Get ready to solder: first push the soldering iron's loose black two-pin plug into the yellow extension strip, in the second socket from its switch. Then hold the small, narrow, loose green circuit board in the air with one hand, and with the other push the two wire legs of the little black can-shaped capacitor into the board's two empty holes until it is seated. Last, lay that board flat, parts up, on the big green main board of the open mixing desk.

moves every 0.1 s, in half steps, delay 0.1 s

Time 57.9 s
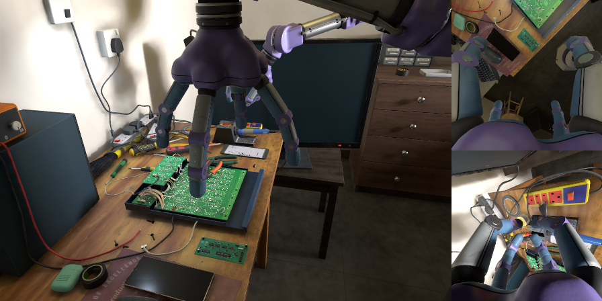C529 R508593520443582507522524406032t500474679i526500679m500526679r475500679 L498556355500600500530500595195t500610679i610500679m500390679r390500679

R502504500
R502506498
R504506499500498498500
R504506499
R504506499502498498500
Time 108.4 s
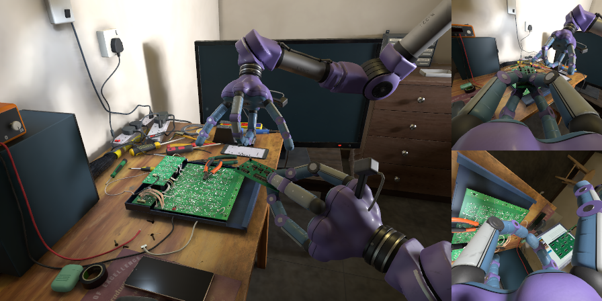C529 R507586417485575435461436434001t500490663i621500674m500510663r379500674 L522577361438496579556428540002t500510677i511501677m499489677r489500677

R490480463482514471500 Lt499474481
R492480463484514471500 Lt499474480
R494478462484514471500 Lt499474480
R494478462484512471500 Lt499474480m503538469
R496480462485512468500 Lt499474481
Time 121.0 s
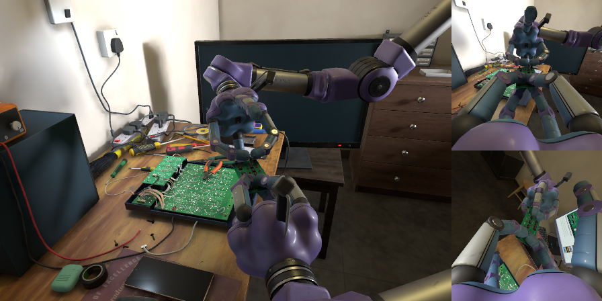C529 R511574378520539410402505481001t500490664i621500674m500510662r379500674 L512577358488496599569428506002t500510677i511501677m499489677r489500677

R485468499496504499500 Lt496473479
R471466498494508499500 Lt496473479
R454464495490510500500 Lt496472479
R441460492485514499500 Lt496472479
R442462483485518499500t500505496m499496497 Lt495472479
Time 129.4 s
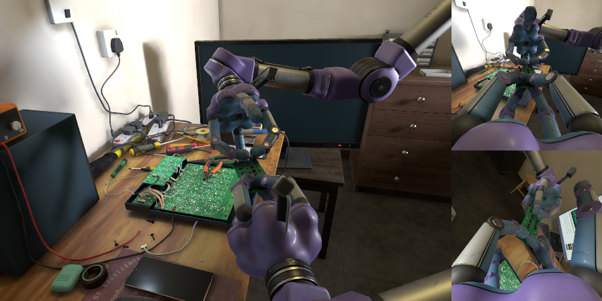C529 R511574378518546413402506483001t500491662i622500674m500511663r378500674 L512577358488496599569428506002t500510677i511501678m499489677r489500677

Lt494472478i470482477
Lt494472478
Lt494472478m509540464
Lt494472478
Lt494472478
Rt500503498m498493495r501500500 Lt494472478
Lt494472478
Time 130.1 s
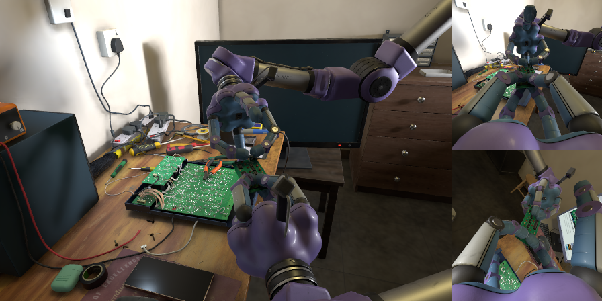C529 R511573378518546413402506483001t500491662i622500674m500511663r378500674 L512577358488496599569428505002t500510677i511501678m499489678r489500677

R498500500 Lt494472478
Lt494472478
R498500498 Lt494472478
Lt494472478
Lt494472478
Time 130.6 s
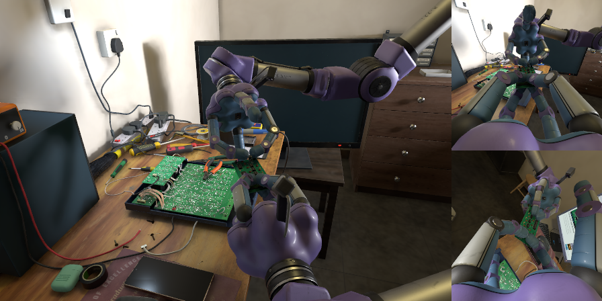C529 R510573377518546413402506483001t500490663i622500674m500511663r379500674 L512577358488496599569428505002t500510677i511501678m499489677r489500677

Lt494472478
Lt494472478
Lt494472478
Lt494472478
R500500502 Lt494472478
Lt494472478
R500502502 Lt494472478
Lt494472478
R500502500 Lt493472478
R500502500 Lt493472478
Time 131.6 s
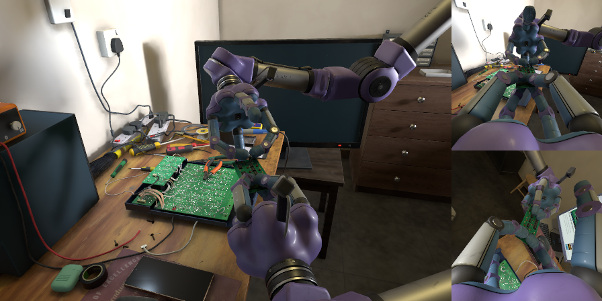C529 R510574378518546413402506483001t500490663i622500674m500511663r379500674 L512577358488496599569428505002t500510677i511501678m499489678r489500677

Lt493472478
R500502500 Lt493472478
Lt493472478
Lt493472478
Lt493472478
Lt493472478
R502502500 Lt493472478
Lt493472478
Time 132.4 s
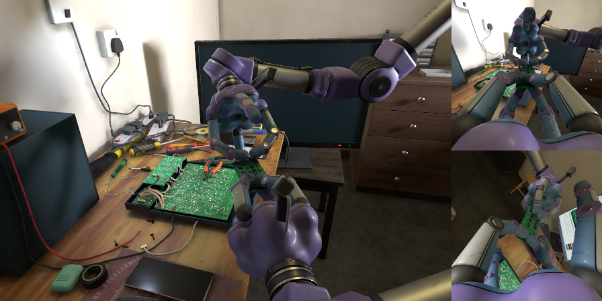C529 R510574378518546413402506483001t500490663i622500674m500511663r379500674 L512577358488496599569428505002t500510677i511501678m499489678r489500677

R500502498 Lt493472478
R500502498 Lt493472478
Lt493472478
Lt493472478m509541464
Rt500502499i501500499m499495496r498500499 Lt493472478
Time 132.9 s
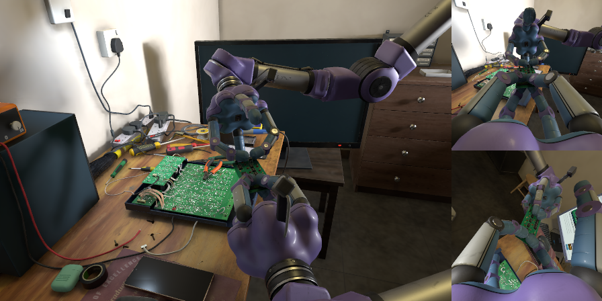C529 R510574378518546413402506483001t500490663i622500674m500511663r379500674 L512577358488496599569428505002t500510677i511501678m499489678r489500677

Ri504500497r495500497 Lt493472478
Rt500501499m499497497 Lt493472478
Rt500501499i501500500m500499499r500500501 Lt493472478
Rt500499500i497500502m500501501r504500502 Lt493472478
Rt500497500m500503500 Lt493472478
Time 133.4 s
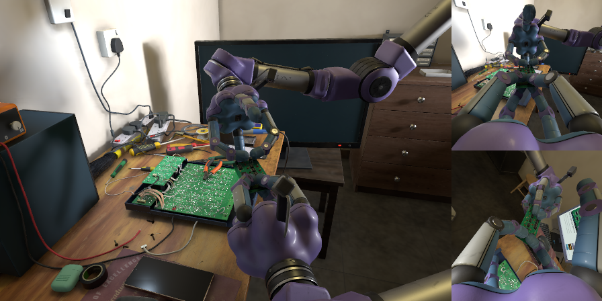C529 R510574378518546413402506483001t500490663i625500672m500511663r375500673 L512577358488496599569428505002t500510677i511501678m499489678r489500677

Rt500494500m500506500 Lt493472478
Rt500492501i511500494r488500493 Lt493472478
Rt500493500i516500489r481500489 Lt493472478
Rt500495500i515500490r481500488 Lt493472478
Rt500499500r487500490 Lt493472478
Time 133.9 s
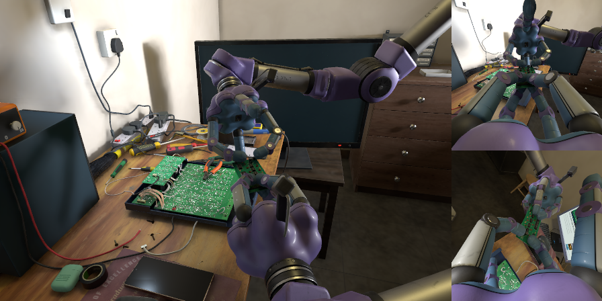C529 R510575378518546413402506483015t500482663i635500667m500516663r364500666 L512577358488496599569428505002t500510677i511501678m499489678r489500677

R500498498t500502500i506500495 Lt493472478
R501496496i505500496r495500496 Lt493472478
R501496494i505500496m500501500r497500497 Lt493472478
R502498491r495500496 Lt493472478
R500498492i505500496 Lt493472478
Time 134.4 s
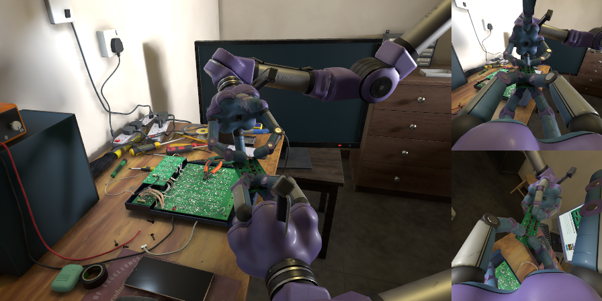C529 R511574377518546413402506483014t500483663i641500662m500517663r357500660 L512577358488496599569428505002t500510677i511501678m499489678r489500677

R501500494i504500496 Lt493472478
Lt493472478
Lt493472478
Lt493472478
Lt493472478
Rm500499500 Lt493472478
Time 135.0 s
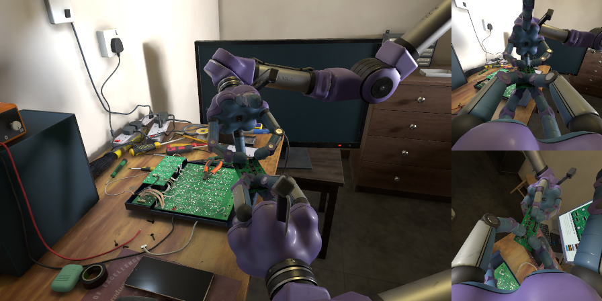C529 R511574375518546413402506483015t500483663i646500658m500517663r354500658 L512577358488496599569428505002t500510677i511501678m499489678r489500677

R502502500t500502499i497500502m500496498r502500502 Lt493472478
R502504500t500504500i501500500m500495500r500500499 Lt493472478
R500504498t500504500 Lt493472478
Rt500504501i502500499m500496501 Lt493472478
R500500500t500504500m500495500r497500497 Lt493472478
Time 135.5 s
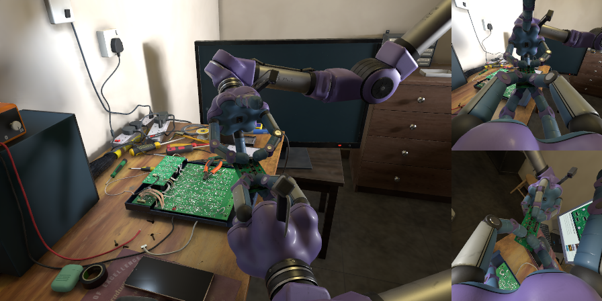C529 R511575375518546413402506483006t500487662i646500657m500513663r358500661 L512577358488496599569428505002t500510677i511501678m499489678r489500677

Rt500500501m500498500 Lt493472478
Rt500501498i498500502m500497497r496500497 L500500500t493472478
Ri495500504m500497496r499500500 Lt493472478
R500502500t500504498i493500506m500495497r502500502 Lt493472478
R500504500i493500506r505500504 Lt493472478
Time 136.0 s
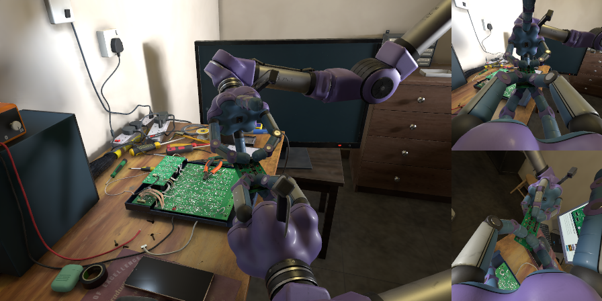C529 R511575375518546413402506483004t500488662i643500660m500511662r357500661 L512577358488496599569428505002t500510677i511501678m499489678r489500677

R502506500i492500506r505500504 Lt493472478
R502508500i494500504r504500503 Lt493472478m510541463
R502508500t500503498m499495497r504500503 Lt493472478
R500510500i494500504m499495496r505500503 Lt493472478
Ri492500505m499494496r505500504 Lt493472478
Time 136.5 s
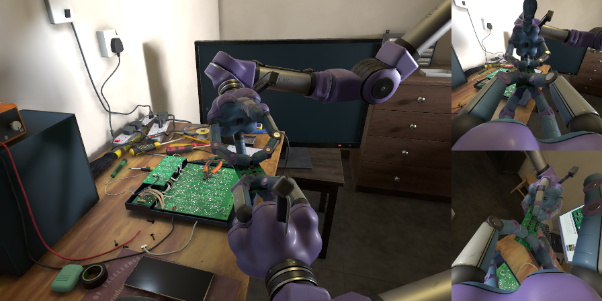C529 R511576375518546413402506483002t500489663i634500667m501511663r364500666 L512577357488497599569428506002t500510677i511501678m499489678r489500677

R502506500i492500505r506500504 Lt493472478
Ri494500504r506500504 Lt493472478
Ri495500503r501500500 Lt493472478
Lt493472478
R502508500 Lt493472478
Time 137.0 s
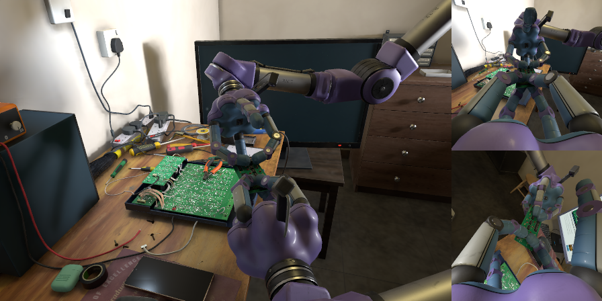C529 R511576375518546413402506483002t500489663i624500674m501511663r376500674 L512577357488497599569428506002t500510677i511501678m499489678r489500677

R502510498 Lt493472478
R502512498 Lt493472478
R502512500 Lt493472478
R502512500 Lt493472478
Ri498500500m497495497 Lt493472478r531516476
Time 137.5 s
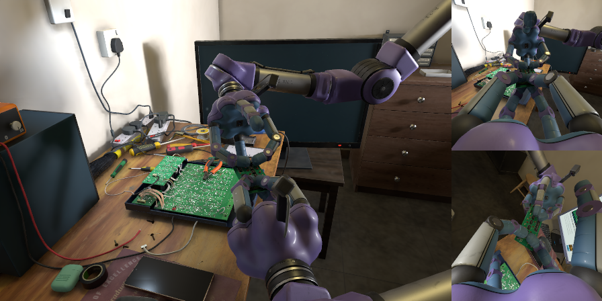C529 R511577375518545413402506483002t500489663i623500674m502511663r375500673 L512578357488498599569428507002t500511677i511500678m499489678r489500677

R502504500 Lt493472478
R502498500 Lt493472478
R502494500 Lt493472478
R502492500 Lt493472478
R500494500 Lt493472478
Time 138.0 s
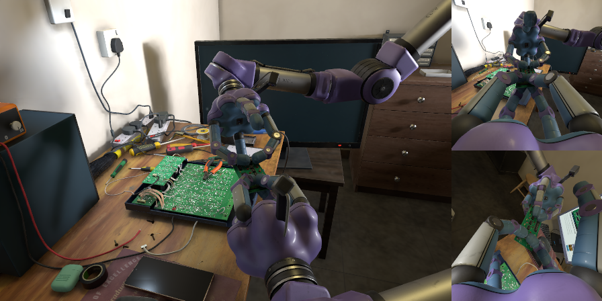C529 R511575375518546413402506483002t500489663i621500674m501511663r375500673 L512577357488497599569428506002t500510677i511501678m499489678r489500677

R500496500 Lt493472478
R500496500 Lt493472478
R500496500 Lt493472478
Lt493472478
Lt493472478
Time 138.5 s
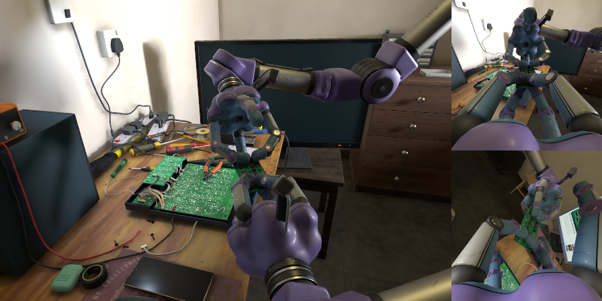C529 R511574375518546413402506483002t500489663i621500674m499511663r375500673 L512577358488496599569428505002t500510677i511501678m499489678r489500677

Rt500503498m500495497 Lt493472478
Rt500502499i502500499m500497498r492500495 Lt493472478
Rt500501499i506500498r490500493 Lt493472478
R500498500i508500496r490500493 Lt493472478
Ri507500497m501497498 Lt493472478
R500496500t500502499i504500497r494500495 Lt493472478
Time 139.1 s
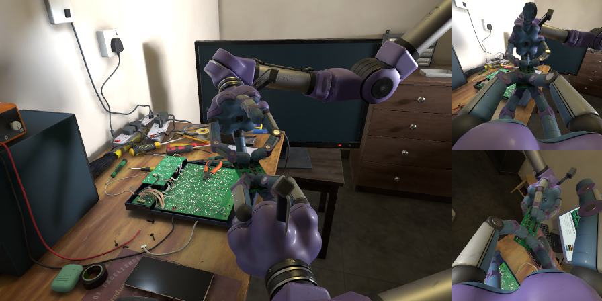C529 R511574375518546413402506483001t500490663i626500672m499510663r369500670 L512577358488496599569428505002t500510677i511501678m499489678r489500677

Lt493472478
Ri501500499m500498499 Lt493472478
Ri502500499m500498499r495500496 Lt493472478
Lt493472478
Lt493472478
R500498500 Lt493472478
R500496500 Lt493472478
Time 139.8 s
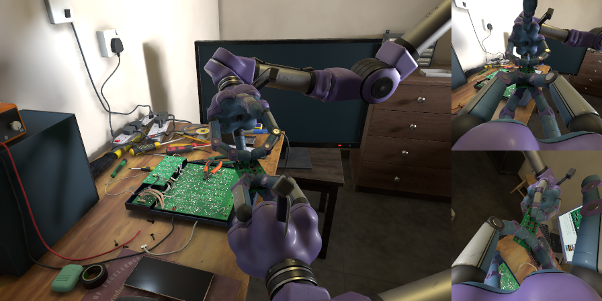C529 R511574375518546413402506483000t500491662i632500669m500508662r367500669 L512577358488496599569428505002t500510677i511501678m499489678r489500677

R502492500 Lt493472478
R511494502m500498499 Lt493472478
R517498503t500501499i498500501m500497498r496500497 Lt493472478m511541463
R513502502t500502499i497500502r497500498 Lt493472478
R504506501i495500503m500497498r498500498 Lt493472478
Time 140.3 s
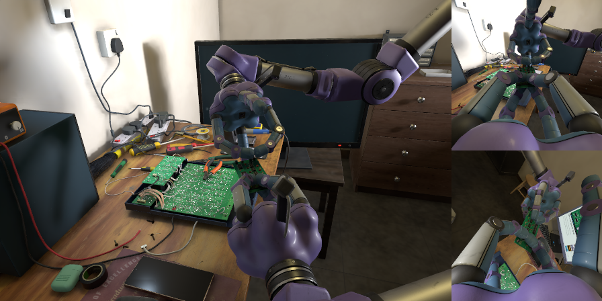C529 R513572376518546413402506483000t500491662i631500669m500508662r367500669 L512577358488496599569428505002t500510677i511501678m499489678r489500677

R500508500i494500503m500497498r499500499 Lt493472478
R500510500t500501499i497500502m500498499 Lt493472478
R502514498i501500499r502500501 Lt493472478
R502516498i504500498r502500501 Lt493472478
R502516500t500501500i504500497 Lt493472478
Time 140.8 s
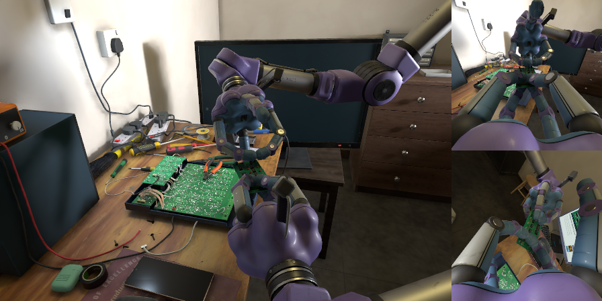C529 R513574376518546413402506482000t500491662i626500672m501507661r367500668 L512577357488496599569428506002t500510677i511501678m499489678r489500677

R502516500i504500498r501500501 Lt493472478
Rr501500500 Lt493472478
Rt500501499m497500500 Lt493472478
Lt493472478
Rr499500499 Lt493472478
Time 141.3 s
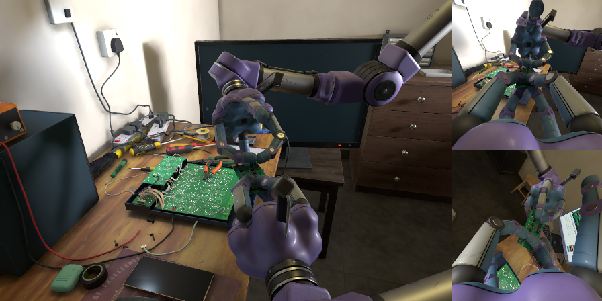C529 R513576376518546413402506483000t500491662i631500669m504506660r370500669 L512578357488498599569428506002t500510677i511501678m499489678r489500677

Rm496500501 Lt493472478
R502496500r499500500 Lt493472478
R500484500i500500499m497500501 Lt493472478
R498476498t500498500i504500497m497503502r496500498 Lt493472478
R496476499502500500500t500496501i511500492m497506502r491500493 Lt493472478r530516477
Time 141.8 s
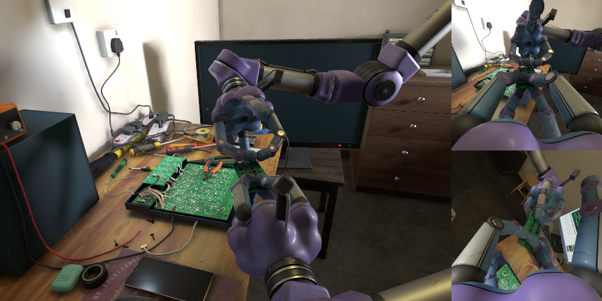C529 R513574376518546413402506483000t500491662i631500669m503507661r368500668 L512577358488497599569428506002t500510677i511501678m499489678r489500677

R493482497513498502500t500485501i513500490m498518502r487500490 Lt493472479
R493492495526498505500t500494500i511500491m499507501 Lt493472479
R491496496534496507500t500486500i506500495m500515501r494500495 Lt493472478
R491496498538496507500t500495500m500506500 Lt493472478
R489496498538496509500t500486502m500517504 Lt493472478
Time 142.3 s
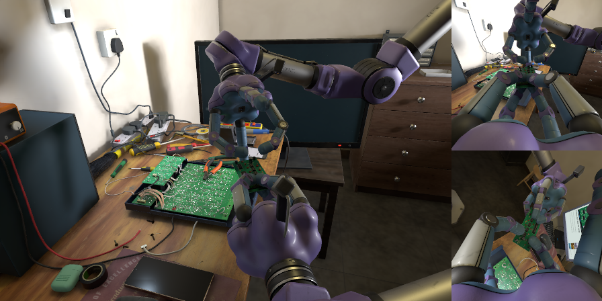C529 R512571375518560422402506482022t500479663i645500658m500520663r354500658 L512577358488496599569428505002t500510677i511501678m499489678r489500677

R489496498538496509500t500487508m500516510r498500498 Lt493472479
R489500498538496507500t500487509 Lt493472479
R493506493534496505500t500492507m500507505 Lt493472479
R496508493526496505500t500494504 Lt493472479
R497506495519498504500t500498501 Lt493472479
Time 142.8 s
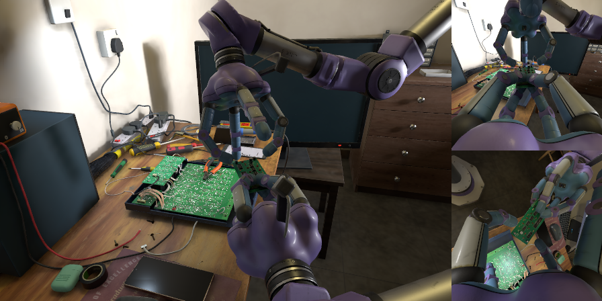C529 R509572376516583447402506481060t500460672i646500658m500540672r356500659 L512577358488496599569428505001t500510677i511501678m499489678r489500677

Lt493472479
Rt500502498 Lt493472479
R500502500t500501499 Lt493472479
Lt493472479
R502502500t500501499m500499499 Lt493472479
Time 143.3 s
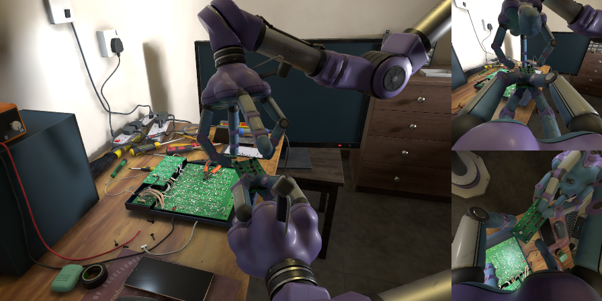C529 R508573375515588454402506480062t500459672i646500658m500541672r356500659 L512577358488496599569428505002t500510677i511501678m499489678r489500677

R502512500 Lt493472479
R502524500502500498500 Lt493472479
R502526500 Lt493472479
R500520500 Lt493472479
R500512500 Lt493472479
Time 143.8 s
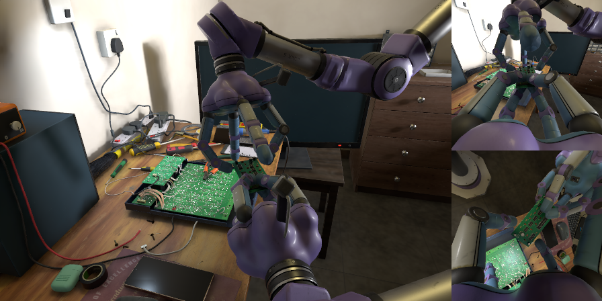C529 R509577375516588455402507480060t500460671i646500658m500540671r356500659 L512577358488496599569428505002t500510677i511501678m499489678r489500677

Lt493472479
Lt493472479
Rt500502498m500495494r498500498 Lt493472479
Rt500505493m500495493 Lt493472479
Rm500496493 Lt493472479
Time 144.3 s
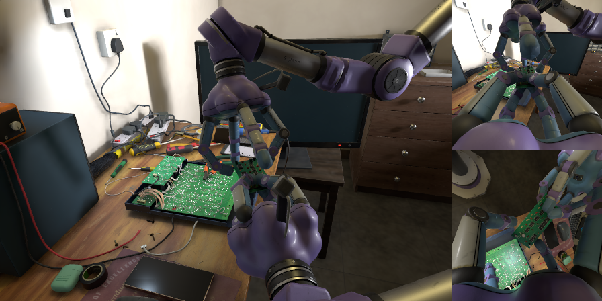C529 R509579375516588455402507480056t500462670i646500658m500537668r356500660 L512577358488496599569428505002t500510677i511501678m499489678r489500677

Rm500501500 Lt493472479
Rt500501498 Lt493472479
Rt500501498 Lt493472479
Rt500502499 Lt493472479m512541463
Rt500503499 Lt493472479
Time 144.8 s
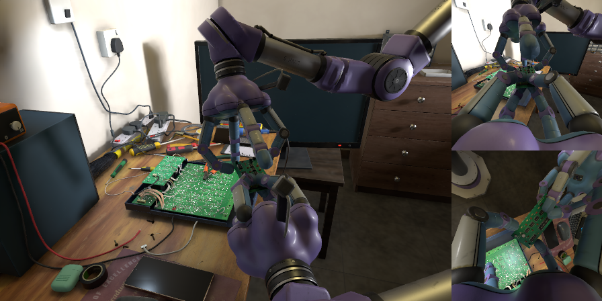C529 R509578375516588455402507480052t500466663i646500658m500537666r357500660 L512577358488496599569428505002t500510677i511501678m499489677r489500677

Rt500503500 Lt493472479
Rt500505498i497500502m500488494r499500499 Lt493472479
Rt500511494i494500505m500477487r503500502 Lt493472478
Rt500516490i492500506m500470481r506500505 Lt493472479
Rt500516490i492500506m499475485r508500506 Lt493472478
Rt500516488i492500506m499477483r506500504 Lt493472479
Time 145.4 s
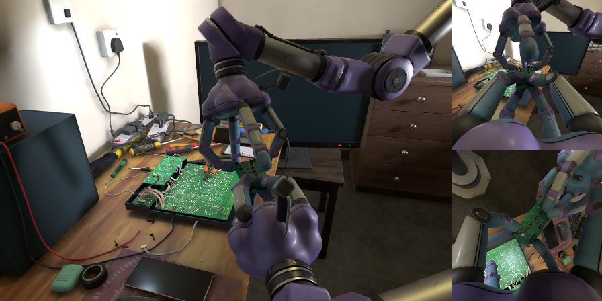C529 R509578375516588455402507480044t500468663i639500663m501532664r364500666 L512577358488496599569428505002t500510677i511501678m499489678r489500677

Rt500515490i492500505m499480486r504500503 Lt493472479
Rt500513491i492500505m499482488r501500501 Lt493472479
Rt500512492i492500505m499484490 Lt493472478
Ri492500505m499485491 Lt493472478
Rt500511493i492500505m499486491 Lt493472479
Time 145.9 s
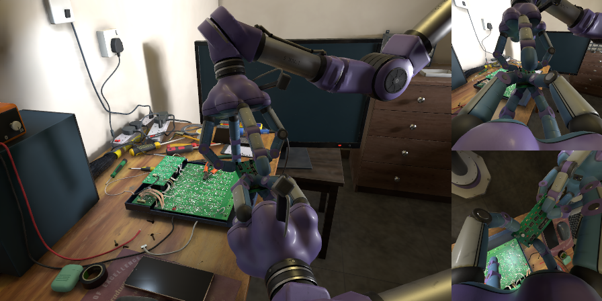C529 R509578375516588455402507480045t500468663i627500671m500532664r371500671 L512577358488496599569428505002t500510677i511501678m499489678r489500677

Rt500508495i495500503m499489494 Lt493472479
Rt500503498i501500499m500496498 Lt493472479
Rt500499502i505500497m500501500 Lt493472478
Rt500495506m500503501 Lt493472478
Rt500496506m500504502 Lt493472479
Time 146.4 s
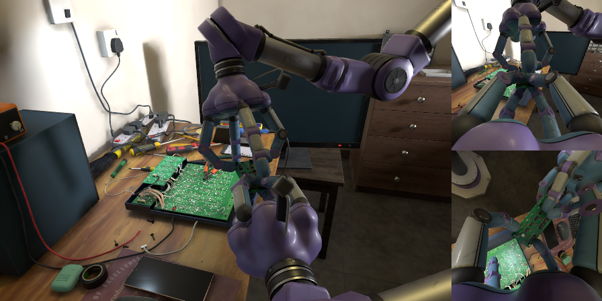C529 R509578375516588455402507480046t500468664i625500672m501533664r370500671 L512577358488496599569428506002t500510677i511501678m499489678r489500677

Rt500495506m500503502 Lt493472479
Rt500499501m500502502 Lt493472479
Rt500501498 Lt493472479
Rt500503496i502500499m500502502r499500499 Lt493472478
Rt500501498i510500493r492500494 Lt493472478
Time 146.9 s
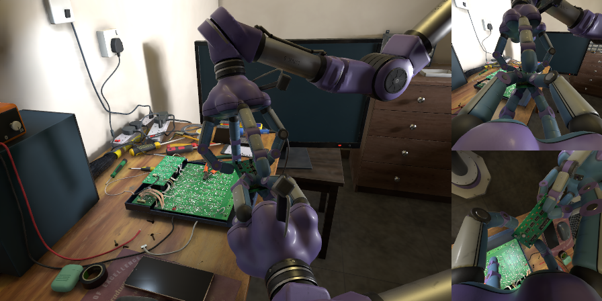C529 R509579375516588455402507480054t500464668i627500671m501537666r370500671 L512577358488496599569428505002t500510677i511501678m499489678r489500677

Rt500499500i513500491m499500501r491500493 Lt493472479
R500502500t500498501i512500492r489500491 Lt493472479
R500504500t500501498i512500491m499494495r489500491 Lt493472479
Rt500504495 Lt493472479
Rt500504496m500495496 Lt493472478
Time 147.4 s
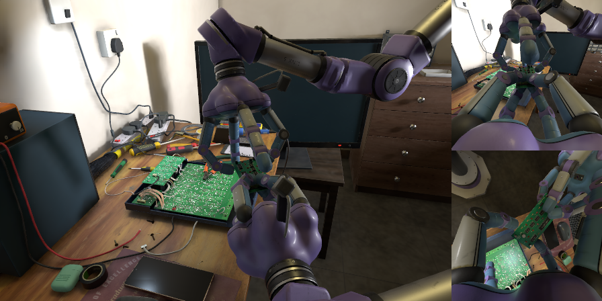C529 R509579375516588455402507480051t500465666i643500660m500535665r356500660 L512577358488496599569428505001t500510677i511501678m499489677r489500677

Rt500501500m500499500 Lt493472478
Rt500505499i497500503m500489495r502500502 Lt493472478
Rt500513493i493500506m500478487r506500505 Lt493472479
Rt500519488m500472481r509500508 Lt493472479
Rt500517490i492500506m500475484r508500507 Lt493472478
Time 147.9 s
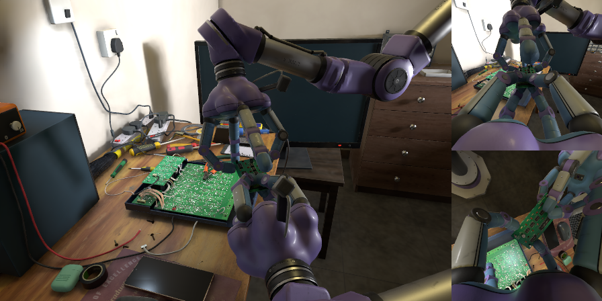C529 R509579375516588455402507480046t500467665i642500661m500532663r358500661 L512577358488496599569428505001t500510677i511501678m499489677r489500677

Rt500515488i492500506m500477485r508500506 Lt493472478
Rt500514489i492500506m500479487r508500506 Lt493472478
Rt500512491i492500505m500481488r506500504 Lt493472478
Rt500511492i492500505m500482489 Lt493472478r530515477
Rt500510493i492500505m500483490 Lt493472478
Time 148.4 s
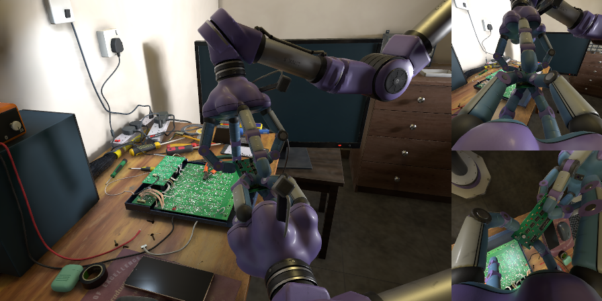C529 R509579375516588455402507480046t500467663i630500670m500532663r371500671 L512577358488495599569428505001t500510677i511501678m499489677r489500677

Rt500512492i492500505m500481488 Lt493472478
Rt500516489i494500503m500475483 Lt493472478
Rt500517489 Lt496478485i475490482m506535472r525508483
Ri498500501m500474483r496500497 Lt498492496i492496496m504512493r508504496
Ri497500501 Lt500501500i501500500m500499500r499500500
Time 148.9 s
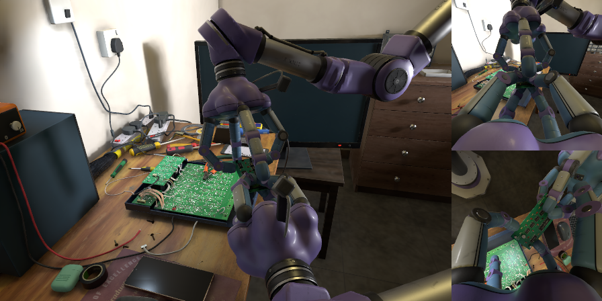C529 R509579375516588455402507480046t500467663i620500675m500532663r375500674 L512577358488495599569428505002t500511677i511501678m499489678r489500677

Rm500474483 Lt500503500i503500500m500497500r497500500
Rt500512494i497500501m500483489r495500497 Lt500505499i504499499m501496499r496501499
Rt500489509i527500483m500519513r476500482 Lt500508500i507498500m502493500r494501500
Rm500527518r477500483 Lt500508501i508497500m502492500r493501500
Rt500488508i522500484m500521514r485500488 Lt500505501i506498501m501494501r495500501
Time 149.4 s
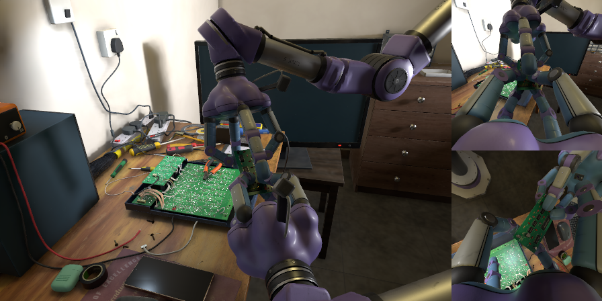C529 R509579375516588455402507480018t500479658i631500669m500516655r364500666 L512577358488496599569428505016t500518678i518501678m500482678r482500678

Ri509500493m500507504r495500495 Lt500501501i502500501m500498501r498500501
Rr498500498
Rm500498499 L500500500
Lt500499500i499500500m500501500r502500500
Lt500495500i495500500m500505500r506500500
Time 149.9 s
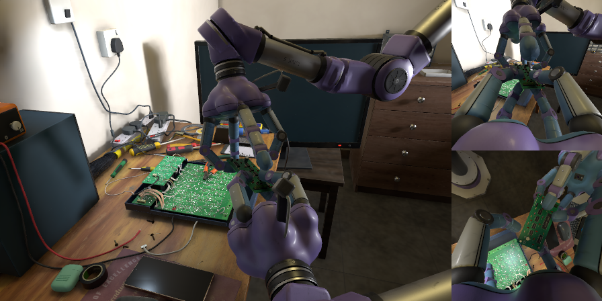C529 R509579375516588455402507480039t500471663i646500657m500529663r354500657 L512577358488496599569428505022t500521679i521500679m500479679r479500679

Lm500505500
Lt500495500i494500500m500506500r506500500
Lt500495500i494500499m500506499r507500499
Lt500495500i494500499m500506499r502500499
Lt500499500i499500499m500506500
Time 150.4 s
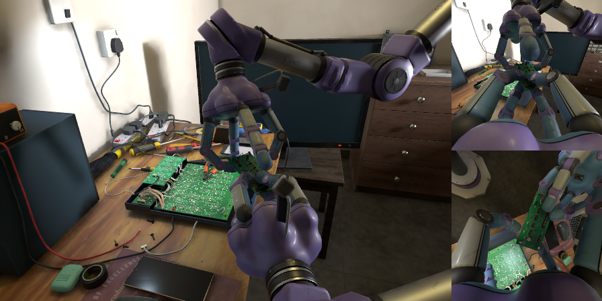C529 R509579375516588455402507480039t500471663i646500657m500529663r354500657 L512577358488496599569428505009t500514679i516500680m500485679r485500680

Lt500494496i489499494m500510494r513501493
Lt500484489i474499483m501524483r529501482
Lt500474482i462499471m501535471r539501471
Lt500475481i461498469m501536470r539501469
Lt500477483r538502470
